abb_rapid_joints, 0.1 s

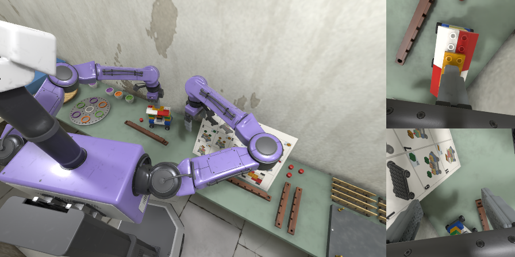R joints 117 70 71 122 -42 -111 26, 419 -269 231, 0 0 -100, -87 49 0, 94. L joints 111 0 57 67 -32 -83 -9, 552 -27 158, 0 0 -100, 100 4 0, 0. Torso joints 762. Base. Camera -124 -362 896, 60 12 -79, 19 -98 0
T_ROB_R: MoveAbsJ [117.4,70.4,71.3,122.3,-42.4,-111.1,26.1], vmax, fine, tool0;
T_ROB_R: g_MoveTo 94.0;
T_ROB_L: MoveAbsJ [110.7,-0.2,56.5,67.1,-32.2,-83.2,-9.0], vmax, fine, tool0;
T_ROB_L: g_MoveTo 0.0;
Set_torso [761.7];
Set_base [0.0,0.0,0.0];

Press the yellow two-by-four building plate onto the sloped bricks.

T_ROB_R: MoveAbsJ [117.1,69.9,71.3,121.7,-42.5,-111.0,25.8], vmax, fine, tool0;
T_ROB_L: MoveAbsJ [109.0,-0.9,55.7,66.0,-33.2,-81.8,-9.9], vmax, fine, tool0;
